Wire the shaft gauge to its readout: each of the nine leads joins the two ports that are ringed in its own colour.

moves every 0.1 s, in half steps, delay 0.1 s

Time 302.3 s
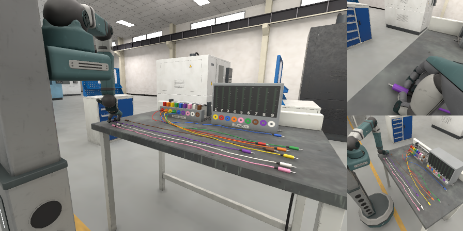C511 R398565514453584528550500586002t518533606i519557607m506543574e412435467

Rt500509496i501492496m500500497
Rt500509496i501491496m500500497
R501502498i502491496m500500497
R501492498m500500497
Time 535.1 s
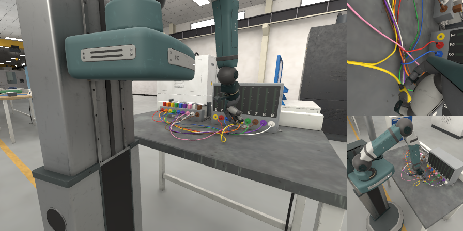C511 R574546426552581474490536593001t518534606i519557608m506544563e534407395

R461498566488468499500
R460500565488468499500
R459500566488468499500t501506497i501495497
R459500566488468499500t500505497
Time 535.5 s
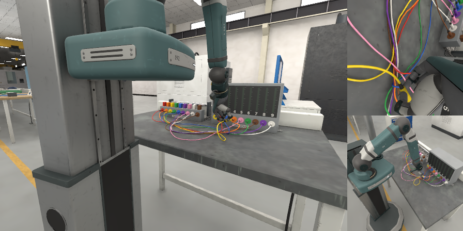C511 R566545440558579481468544584002t518534606i519557608m506545562e527408402

R459498566488468499500t501506497
R458498568488466499500t501507497i501494497
R459500569488468499500t501508496i501493496
R465504571488468499500t501509496i501492495
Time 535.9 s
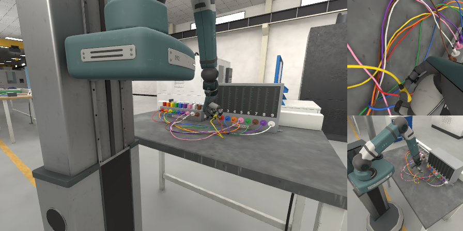C511 R557545455563577489449552569002t518534606i519556608m506545562e521410408

R476510576488468499500t501510495i501491494
R489518582488470499500
R511526578491478499500i502491495
R532530569493486500500
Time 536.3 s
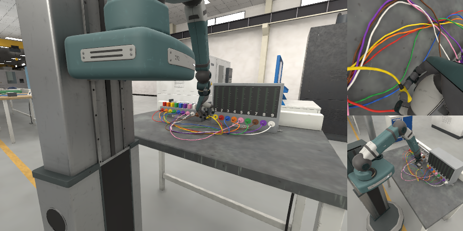C511 R552547472565576497435558550002t517534606i519556607m506545562e516419415

R538526558496492499500
R533518547498496499500
R525508534
R517502524
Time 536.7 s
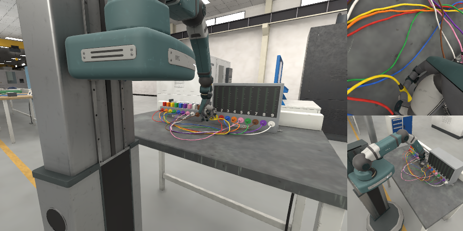C511 R559553485565576498432560542001t517535606i519556608m506545562e518434419

R511500512t501508496i501492495
Rt501507497i501493496
Rt500504498i500496497
R498500499
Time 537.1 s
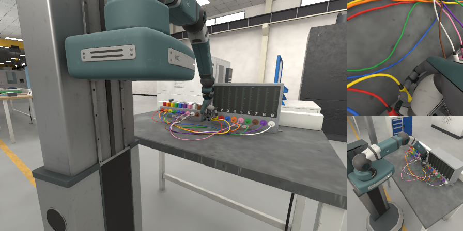C511 R562554489566575498432560542001t517534606i519556608m506545562e519438420

Rt501504498
R500500503502504501500i501496498
R503500507502508501500
R503500507500506503500
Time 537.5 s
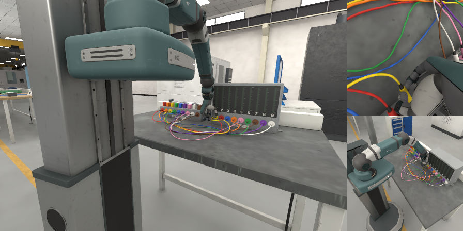C511 R562554489566575498433560543002t517534606i519557607m506545562e519439420

R504500505
R505500503500500500500
R504500505
R502500504
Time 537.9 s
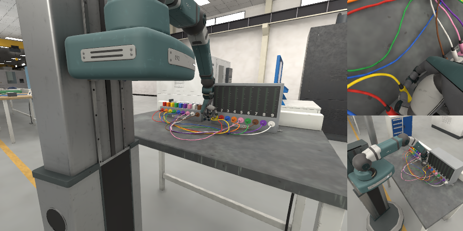C511 R563554490565576496433559545002t518534606i519557607m506545562e519441420

R502500504
hold
hold
hold
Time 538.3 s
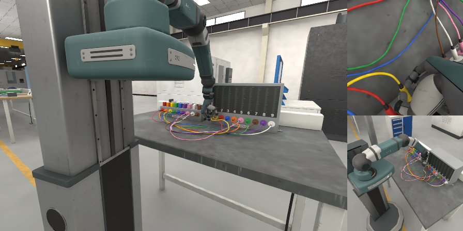C511 R563554491565576496433559545002t518534606i519557607m506545562e520442420

R502498501t500507497i501493496m500499501
Rt501511495i502489494
Rt501513493i502488492m500500501
Ri502488493
